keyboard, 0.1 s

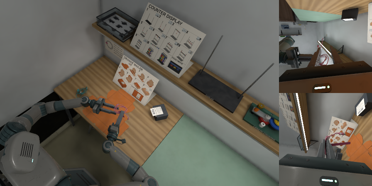R 5 1167 626, 30 0 95, 0 100 -1, 6. L -44 1258 692, 95 -7 -30, 31 17 94, 40. Base. Camera 2308, 9 82 57, 99 -11 0

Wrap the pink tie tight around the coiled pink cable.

R> x1
